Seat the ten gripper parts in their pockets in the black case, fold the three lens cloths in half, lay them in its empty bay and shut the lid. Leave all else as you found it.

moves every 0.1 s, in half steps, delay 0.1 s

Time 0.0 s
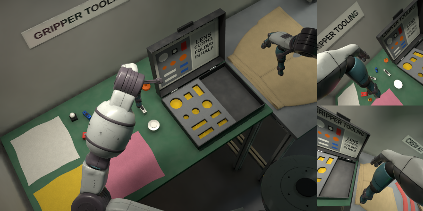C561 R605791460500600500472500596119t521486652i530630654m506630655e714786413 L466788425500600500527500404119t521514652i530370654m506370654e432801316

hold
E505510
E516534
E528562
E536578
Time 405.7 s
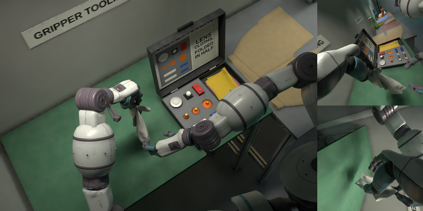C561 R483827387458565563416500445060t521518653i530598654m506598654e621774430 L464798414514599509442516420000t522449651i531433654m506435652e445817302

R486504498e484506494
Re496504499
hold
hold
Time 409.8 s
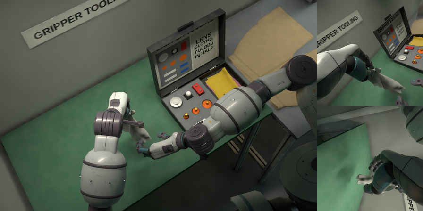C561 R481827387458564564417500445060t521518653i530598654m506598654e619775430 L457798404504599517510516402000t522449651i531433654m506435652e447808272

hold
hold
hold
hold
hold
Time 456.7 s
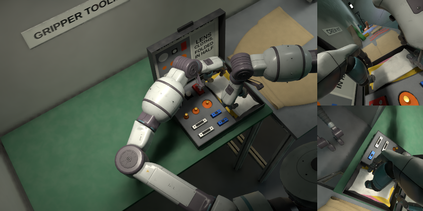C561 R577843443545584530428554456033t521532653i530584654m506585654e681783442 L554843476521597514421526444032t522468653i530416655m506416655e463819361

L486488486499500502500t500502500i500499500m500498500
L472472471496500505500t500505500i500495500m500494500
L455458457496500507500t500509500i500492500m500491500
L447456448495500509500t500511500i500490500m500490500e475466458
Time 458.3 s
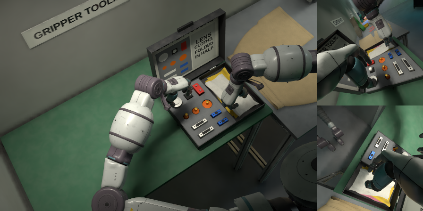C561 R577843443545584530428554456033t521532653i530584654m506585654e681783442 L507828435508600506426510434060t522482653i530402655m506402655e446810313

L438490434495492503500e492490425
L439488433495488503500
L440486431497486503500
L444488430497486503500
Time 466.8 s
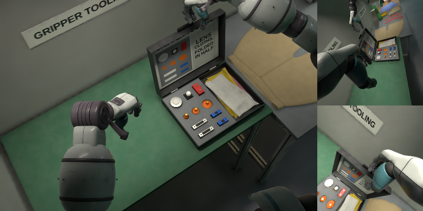C561 R526768492509599492435512575040t521528653i530588654m506589654e636744428 L465762376500600500455500410060t522482653i530402655m506402655e454744248

R450530560497520500500e405478464
R459526549498516499500e416468463
R469518537501510498500e433470465
R485508521504506501500e463482482
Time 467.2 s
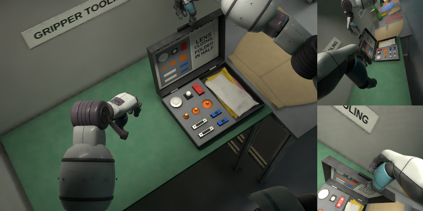C561 R517773502508599487444515582040t521528653i530588654m506589654e618738420 L465762376500600500455500410060t522482653i530402655m506402655e454745248

R495502509e491494495
hold
hold
R499498502500500500500
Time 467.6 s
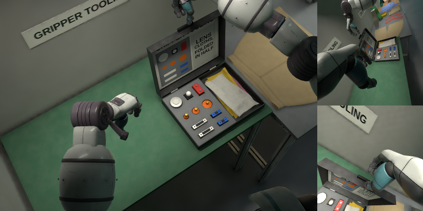C561 R517774503507599489445513582040t521528653i530588654m506589654e616738419 L466761376500600500455500410060t522482653i530402655m506402655e454744248

hold
hold
hold
hold
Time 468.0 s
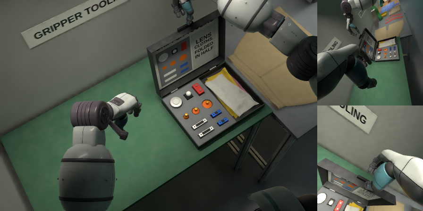C561 R516774503507599489445513582040t521528653i530588654m506589654e616737419 L465762376500600500455500410060t522482653i530402655m506402655e454744248

Rt500502500m500499500
R502504501t500505500i500496500m500496500
R500506500t500506500m500495500
R500508497t500505500i500496500m500495500e509498505
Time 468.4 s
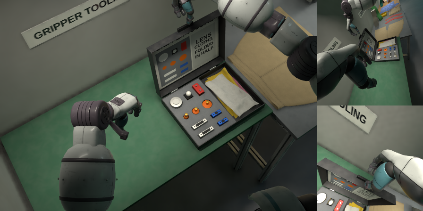C561 R517774503507599489445513582033t521532653i530585654m506585654e616738419 L465762376500600500455500410060t522482653i530402655m506402655e454744248

R500510497t500503500i500496500m500495500e512494505
R503510497i500499500m500499500
R501510498t501509498i500494499m500497499
R500512497t500501500i500498500m500499500
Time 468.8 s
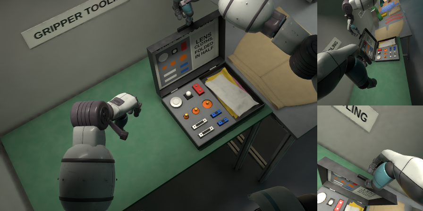C561 R517776502507599489445513582025t522536653i530582654m506582654e618738420 L465761376500600500455500410060t522482653i530402655m506402655e454745248

R500514497t500504499i500497500m500498500
R500512497t499496501i500501501m500500501
R501510498
R501510498i500501500
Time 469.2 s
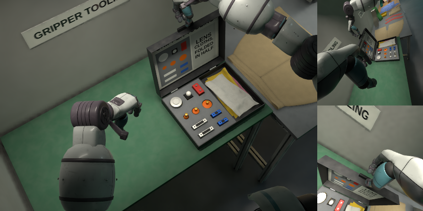C561 R517779502507599489445513582024t521536653i530581655m506581655e620739421 L465762376500600500455500410060t522482653i530402655m506402655e454745248

R501512498
R501512498
R501512498
R501512496
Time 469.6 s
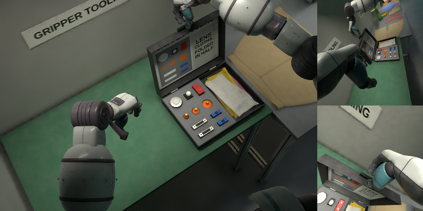C561 R517781502507599489445513582025t521535653i530581654m506581655e621741422 L465762376500600500455500410060t522482653i530402655m506402655e454745248

R501512496
R500512497
R500510497
R500508497
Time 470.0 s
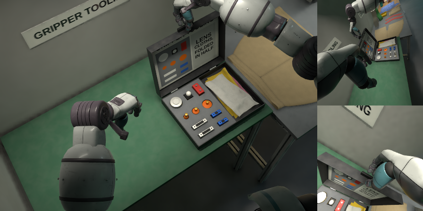C561 R517784501507599489445513582025t521535653i530581654m506581655e622742423 L465762376500600500455500410060t522482653i530402655m506402655e454745248

hold
R500502500
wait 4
R500502500
R499502502
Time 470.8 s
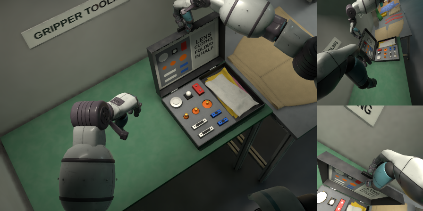C561 R517784501507599489445513582025t521535653i530581654m506581655e623743423 L465762376500600500455500410060t522482653i530402655m506402655e454745248

hold
R499502502
hold
R500500500t500501500
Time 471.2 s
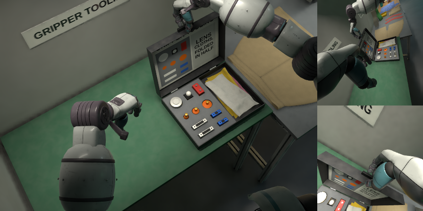C561 R517785501507599489445513582025t521535654i530581654m506581655e622743423 L465762376500600500455500410060t522482653i530402655m506402655e454745248

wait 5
Rt501502499m500498499
Rt500506499i500496500m500495499
Rt500506500m500494500
Rt500504500i500495500
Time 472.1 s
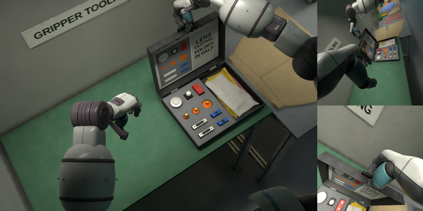C561 R517785501507599489445513582018t521539653i530578655m506576654e622743423 L465762376500600500455500410060t522482653i530402655m506402655e454745248

Rt500503500i500495500m500495500
Rt500504500i500495500m500500499
Ri500495500
Rt500504500i500499500m500501500
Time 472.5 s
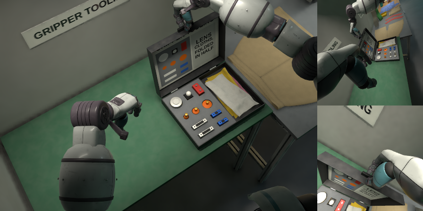C561 R517785501507599489445513582011t522543653i530573655m506575654e622743423 L465762376500600500455500410060t522482653i530402655m506402655e454745248

Rt500504500
Rt500504500m500501500
Rt500501499i500496499m500499500
Rt500504498i500493498m500498499
Rt501508497i499490497m500496499
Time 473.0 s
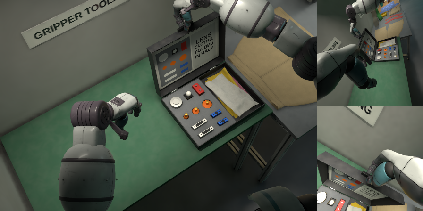C561 R517785501507599489445513582006t522546653i530572655m506573654e622743423 L465762376500600500455500410060t522482653i530402655m506402655e454745248

Rt501510497
hold
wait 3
R504498493502500501500
R509496486503500503500
